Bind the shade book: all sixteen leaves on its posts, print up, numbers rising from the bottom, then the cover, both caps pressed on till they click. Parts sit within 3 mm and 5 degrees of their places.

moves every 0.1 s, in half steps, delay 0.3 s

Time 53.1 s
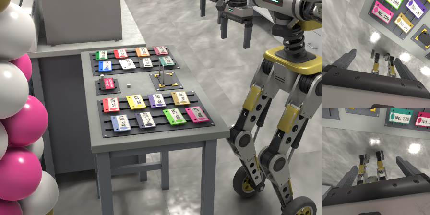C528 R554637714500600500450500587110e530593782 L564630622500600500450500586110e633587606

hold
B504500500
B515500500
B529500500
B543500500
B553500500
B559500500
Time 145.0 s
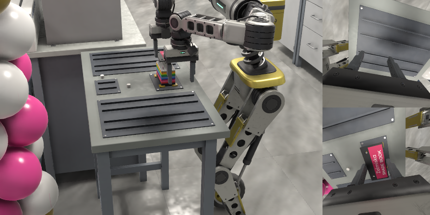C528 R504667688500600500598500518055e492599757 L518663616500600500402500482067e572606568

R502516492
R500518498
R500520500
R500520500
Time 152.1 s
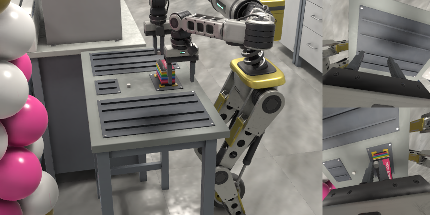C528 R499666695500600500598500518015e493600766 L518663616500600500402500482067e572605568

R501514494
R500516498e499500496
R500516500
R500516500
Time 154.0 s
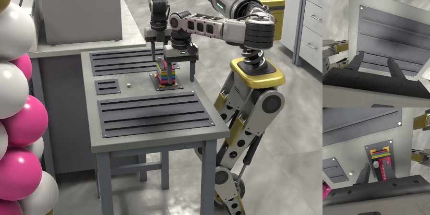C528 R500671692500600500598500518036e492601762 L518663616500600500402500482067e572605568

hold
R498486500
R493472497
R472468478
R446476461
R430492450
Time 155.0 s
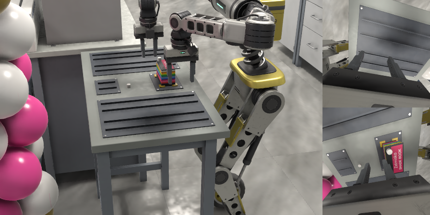C528 R485666682501600500598499518036e491601753 L518663616500600500402500482067e572605568

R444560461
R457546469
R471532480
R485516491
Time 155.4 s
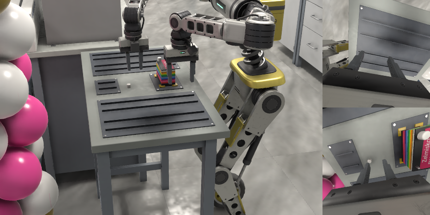C528 R474676673501600500598499518036e490608744 L518663616500600500402500482067e572605568

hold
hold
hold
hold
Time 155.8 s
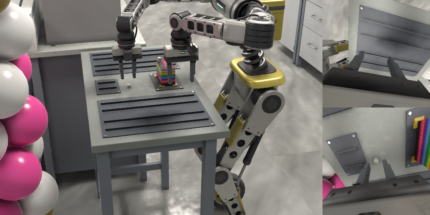C528 R468682670500600500598500519036e491613737 L518663616500600500402500482067e572605568

R503500486
R506500471
R512502449
R512502437
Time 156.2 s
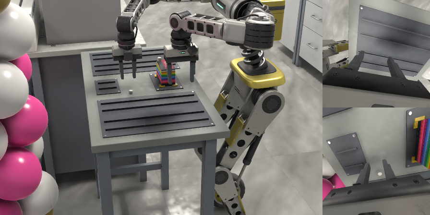C528 R468682670500600500598500518036e491613737 L518663616500600500402500482067e572605568

R511502445
R507502463
R504502480
hold
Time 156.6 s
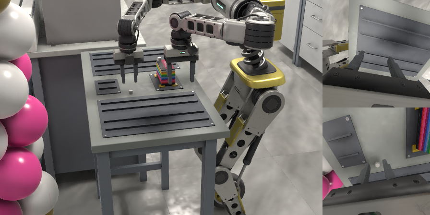C528 R471682658500600500598500519036e494615725 L518663616500600500402500482067e572605568

hold
hold
R500516500
R500532500
R500536500
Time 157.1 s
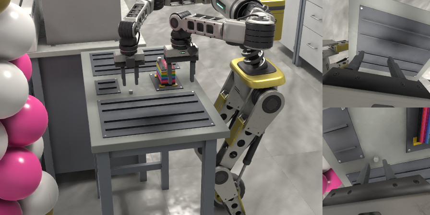C528 R471682655500600500598500519036e495615722 L518663616500600500402500482067e572605568

R500528502
R500520500
R500514500
hold
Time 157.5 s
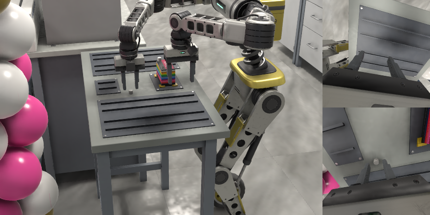C528 R471688655500600500598500518036e495619722 L518663616500600500402500482067e572605568

hold
R500500500500500500464
hold
hold
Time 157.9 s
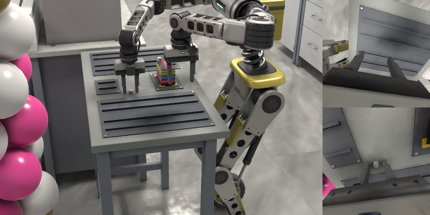C528 R471691655500600500598500518036e495620722 L518663616500600500402500482067e572605568

hold
R500498500
R502484500
R506466503
R522444514
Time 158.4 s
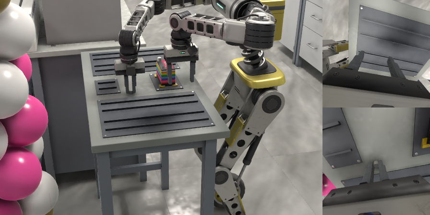C528 R471691655500600500598500518015e495620722 L518663616500600500402500482067e572605568

R538428526e486444540
R550424534
R560428540
R567438543
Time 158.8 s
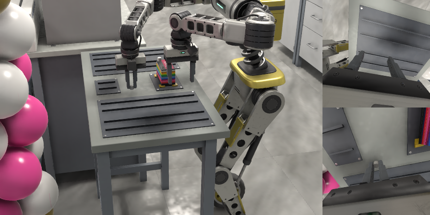C528 R474682657500600500598500519015e493612727 L518663616500600500402500482067e572605568

R573448546
R578468552
R578488552
R560504540
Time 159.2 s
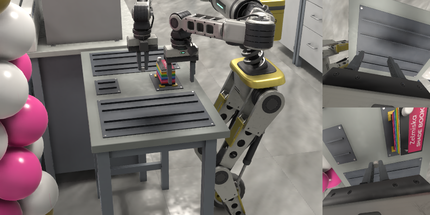C528 R485669664499600499598501519015e492604736 L518663616500600500402500482067e572605568

R536510523
R517508509
R506504503
hold
